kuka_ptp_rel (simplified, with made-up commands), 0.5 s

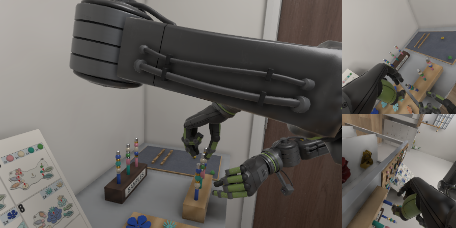R joints 74 8 -105 84 -15 18 8, 404 232 92, 45 81 -38, -87 49 1, 16, tips 15 25 124, 15 69 125, 7 43 74, -10 41 66, -22 39 60. L joints 112 60 -111 132 61 -95 111, 419 281 191, 0 1 -100, -76 -65 -1, 20, tips 15 -29 124, 24 -64 126, 6 -64 125, -10 -40 66, -22 -39 60. Torso joints 472. Base. Camera -65 479 404, 95 -22 -21, -22 -97 3

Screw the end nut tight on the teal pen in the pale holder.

R: PTP_REL {A1 -2.22, A2 -4.72, A3 3.17, A4 -18.41, A5 0.43, A6 13.44, A7 -2.83}
R: GRIP(15.4)
L: PTP_REL {A1 -1.75, A2 -14.50, A3 1.32, A4 -15.56, A5 8.58, A6 -6.30, A7 14.03}
